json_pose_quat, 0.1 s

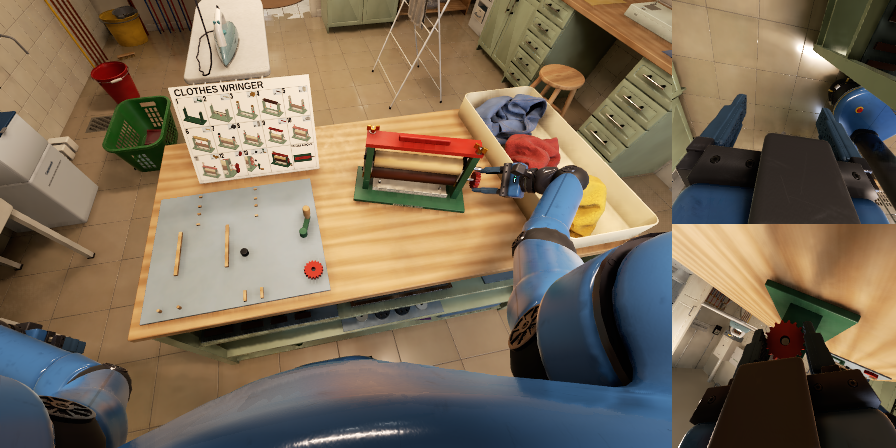R 594 -554 901, 61 55 -57, -78 26 -57, 49. L 322 669 797, 0 0 -100, 0 -100 0, 94. Base. Head -10 58. Camera 99 -13 1572, 52 -9 -85, -17 -99 0
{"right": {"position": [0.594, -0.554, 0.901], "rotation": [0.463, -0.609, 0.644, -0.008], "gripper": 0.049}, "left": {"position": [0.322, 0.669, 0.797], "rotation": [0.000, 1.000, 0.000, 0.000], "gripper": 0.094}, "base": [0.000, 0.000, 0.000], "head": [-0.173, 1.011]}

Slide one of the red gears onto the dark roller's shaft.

{"right": {"position": [0.595, -0.552, 0.902], "rotation": [0.462, -0.609, 0.645, -0.008], "gripper": 0.041}, "left": {"position": [0.322, 0.670, 0.797]}, "base": [0.000, 0.000, -0.001], "head": [-0.174, 1.011]}
